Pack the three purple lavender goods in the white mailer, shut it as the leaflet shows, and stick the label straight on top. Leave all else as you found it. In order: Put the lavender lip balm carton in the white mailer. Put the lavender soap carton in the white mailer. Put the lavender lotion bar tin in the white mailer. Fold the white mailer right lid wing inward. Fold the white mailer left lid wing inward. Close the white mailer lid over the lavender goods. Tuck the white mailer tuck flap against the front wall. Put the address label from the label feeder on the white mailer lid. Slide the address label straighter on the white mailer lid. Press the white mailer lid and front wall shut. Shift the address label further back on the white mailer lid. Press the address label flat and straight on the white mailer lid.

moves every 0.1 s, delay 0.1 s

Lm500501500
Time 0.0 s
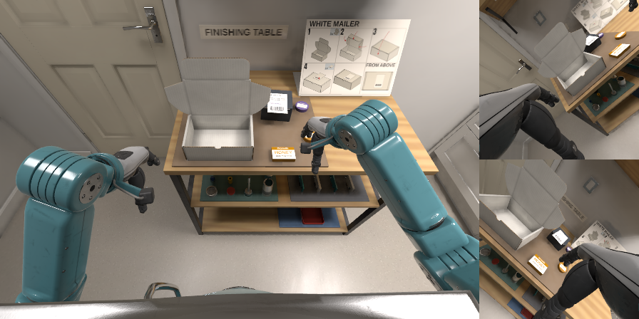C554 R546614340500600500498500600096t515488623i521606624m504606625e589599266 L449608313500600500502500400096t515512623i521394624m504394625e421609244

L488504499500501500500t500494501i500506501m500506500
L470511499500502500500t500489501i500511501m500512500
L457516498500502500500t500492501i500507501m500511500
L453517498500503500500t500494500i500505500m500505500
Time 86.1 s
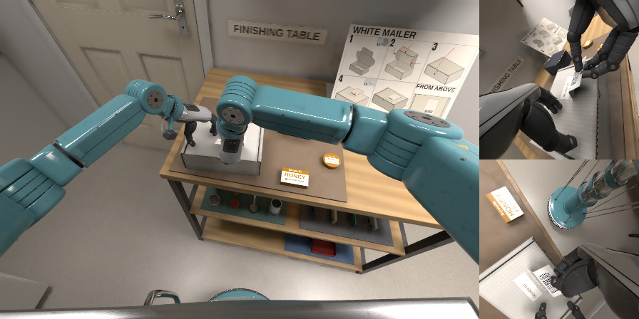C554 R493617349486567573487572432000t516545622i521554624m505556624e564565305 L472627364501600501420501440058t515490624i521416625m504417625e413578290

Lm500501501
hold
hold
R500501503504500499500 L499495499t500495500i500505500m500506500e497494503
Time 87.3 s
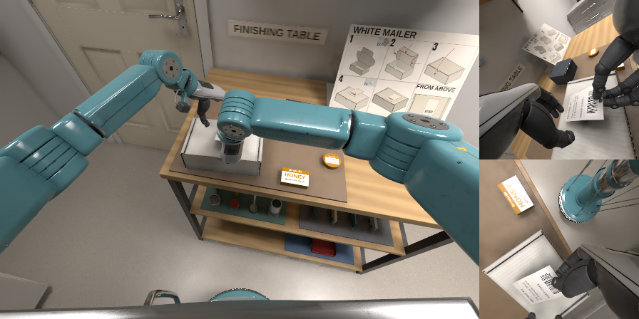C554 R493619353486554583489583445000t514545621i517554624m505556623e565566304 L484615373500600499417500444038t516481624i521427625m504429625e427568300

R500502501 Lt500496500i500505500m500505500
Lt499496500i500505500m500505500
Lt499495500i500505500m500505500
Lt500495500i500505500m500505500
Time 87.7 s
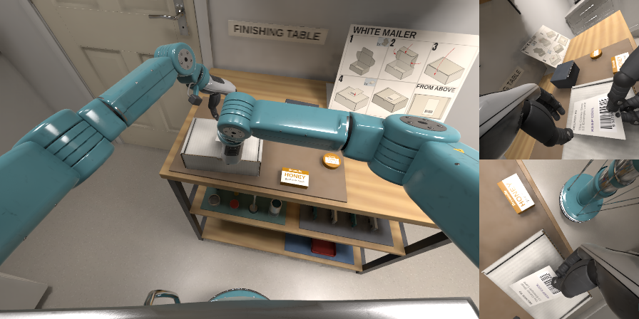C554 R493620354486554583489583445000t515544622i518553624m504556624e565567304 L489615377500600500415500447027t515476624i521434625m504435625e436565302

R500500500 Lt500495500i500505500m500505500
L500500500t500495500i500505500m500505500
R499500499 Lt500495500i500505500m500506500
R500500499 Lt500495500i500505500m500506500
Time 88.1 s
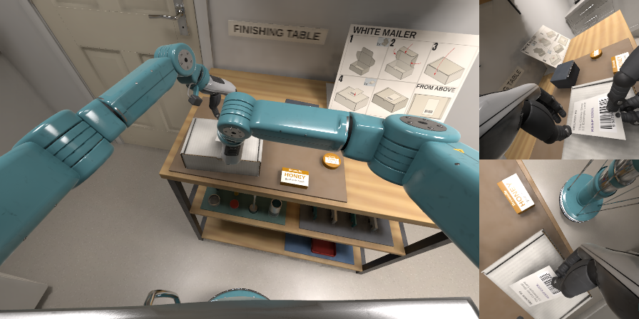C554 R493620353486554583489583445000t515544622i518553624m504556624e565567304 L489615377500600500415500447015t515470624i521440625m504442626e436565302

Lt500495500i500505500m500506500
Lt500495500i500505500
Lt500495500i500505500
L504504498t500495500i500504500
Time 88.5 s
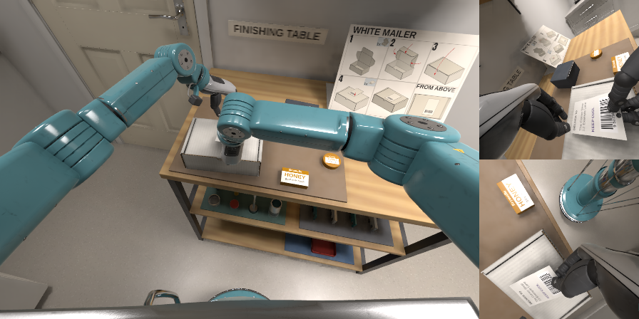C554 R493620353486554583489583445000t515544622i518553624m504556624e565567304 L489615377500600500415500447002t515464625i521446626m504448626e436565302

R500500500500499500500 L510511495t500495500
L514516494t500497499i500503499m500501499
R500500500500499500500 L513517495t501490496i499508497m500503498
R500500501 L509516496t502484493i499511495m500505497
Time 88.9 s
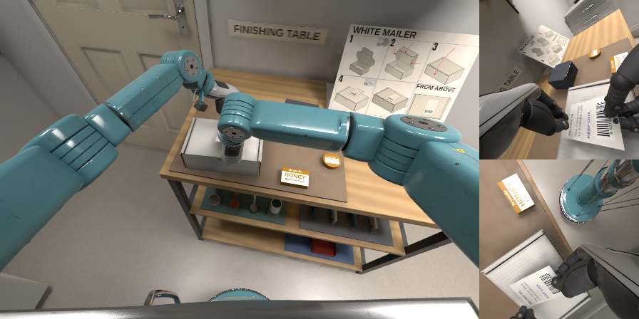C554 R493620353486554583490583445000t515544622i518553624m504556624e565567304 L492619375500600500415500447000t515460625i521449626m504449625e438567302

L505513498t501487495i499509496m500504498
R500501502 L501511499t501497499i500503498m500500501
R500501502 L500510499t501499500i500502500
R500501502 L500508499
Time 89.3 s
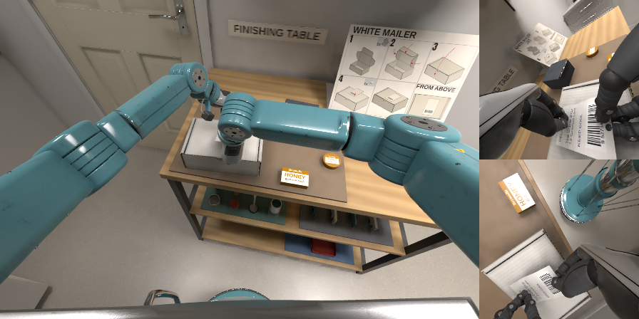C554 R493620354485554583490583445000t515544622i518553624m504556624e565567304 L495625374500600500415500447000t515458623i521449625m504451624e440569301

Lt500498499
L499504500t501493498i499505498m500501499
Lt502484494i499511495m500504498
Lt503475489i498517492m501507496
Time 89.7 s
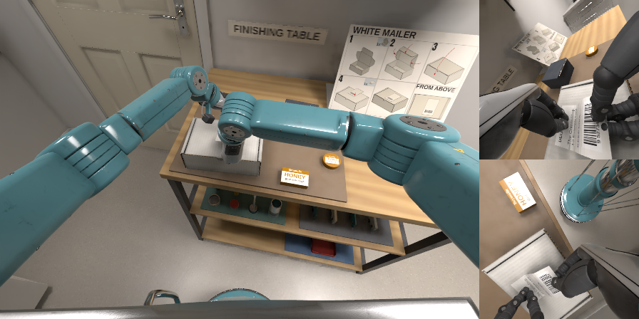C554 R493620354485554583490583445000t515544622i518553624m504556624e565567304 L495626374501600501416501446000t515459624i521450626m504451625e441569301

Rt502509496i502491496m500499499
Rt500501500i500499500m500499500
Rt500499500i499501500m500501500
Rt500499500i499502500m500501500 L499503500
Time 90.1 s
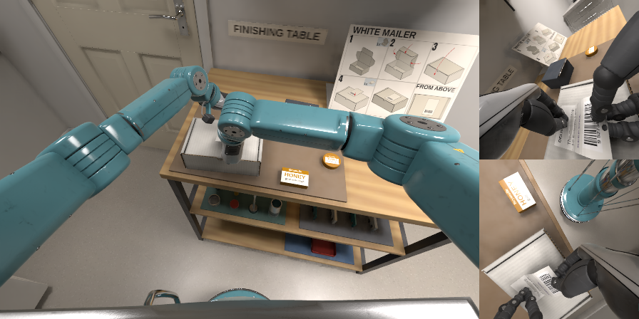C554 R493620354485554583490583445000t514543622i519554625m503557625e565567304 L495626374501600500415501447000t514456623i520451625m505452624e441569301

Rt500498500i499502500m500502500
Rt500497500i499503500m500503500
Rt500492501i501508500m500506500 Li499516492
Rt501491501i501509500m500504500
